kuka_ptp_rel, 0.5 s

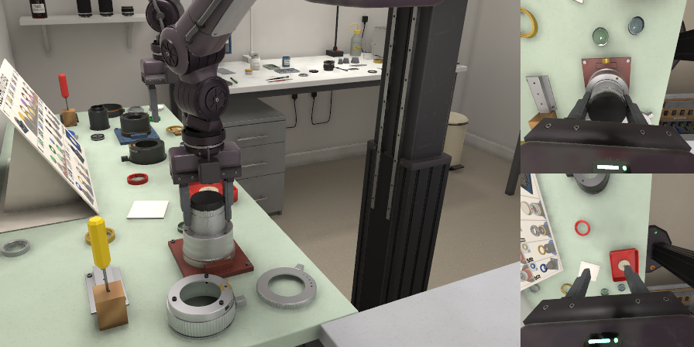R joints 87 49 -114 114 -67 -12 64, 386 -199 181, 0 0 -100, -100 1 0, 62. L joints 84 21 -127 94 -51 -9 -115, 406 102 88, 0 0 -100, -99 12 0, 58. Torso joints 916. Base. Camera 611 774 471, -38 -84 -40, -91 41 1

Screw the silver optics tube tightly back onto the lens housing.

R: PTP_REL {A1 -0.09, A2 -0.06, A3 -0.05, A4 -0.03, A5 0.09, A6 -0.11, A7 0.01}
L: PTP_REL {A1 3.45, A2 -2.83, A3 -5.50, A4 0.67, A5 4.30, A6 2.26, A7 -42.53}
L: GRIP(40.3)
SET_torso({t1 0.9})
